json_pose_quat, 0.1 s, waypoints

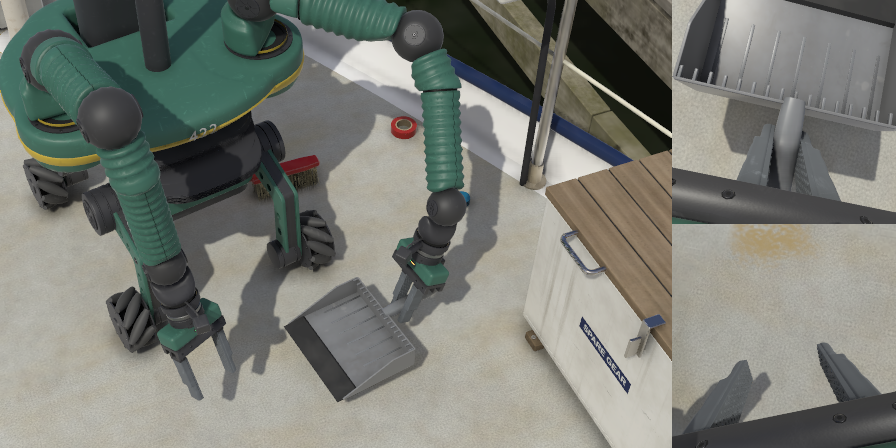R 486 -152 128, 33 9 -94, 27 -96 0, 70. L 508 246 85, 0 -33 -94, -100 2 -1, 22. Base. Camera 1563 -563 1736, -58 36 -73, 53 85 0
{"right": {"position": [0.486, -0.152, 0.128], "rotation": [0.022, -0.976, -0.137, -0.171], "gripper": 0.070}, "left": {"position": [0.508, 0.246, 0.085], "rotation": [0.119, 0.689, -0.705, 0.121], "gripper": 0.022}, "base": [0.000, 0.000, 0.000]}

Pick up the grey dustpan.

{"right": {"position": [0.485, -0.153, 0.128]}, "left": {"position": [0.502, 0.246, 0.131], "rotation": [0.116, 0.733, -0.658, 0.129], "gripper": 0.000}}
